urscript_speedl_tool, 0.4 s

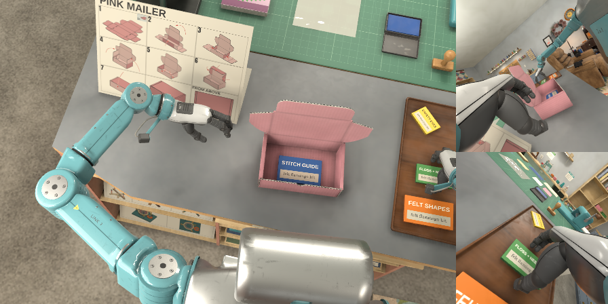R 582 1263 448, 0 100 -1, 19 1 98, 75, tips 15 2 124, 21 92 125, 4 92 125. L -23 1148 511, 49 85 -18, -87 49 -4, 55, tips 15 -12 125, 21 -82 126, 4 -81 125. Base. Camera 1283, 1 93 38, 100 -1 0

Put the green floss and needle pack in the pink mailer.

speedl(in_tool([-0.001, 0.000, 0.004, 0.00, 0.00, 0.00]), a=5) # right
rq_move(79) # right
set_thumb([0.000, 0.018, 0.000]) # right
set_index([0.000, -0.013, 0.000]) # right
set_middle([0.000, -0.017, 0.000]) # right
speedl(in_tool([0.000, 0.000, 0.000, 0.00, 0.00, 0.00]), a=5) # left
rq_move(109) # left
set_thumb([0.000, 0.000, 0.000]) # left
set_index([0.000, 0.000, 0.000]) # left
set_middle([0.000, 0.000, 0.000]) # left
set_base([0.000, 0.000, 0.000])
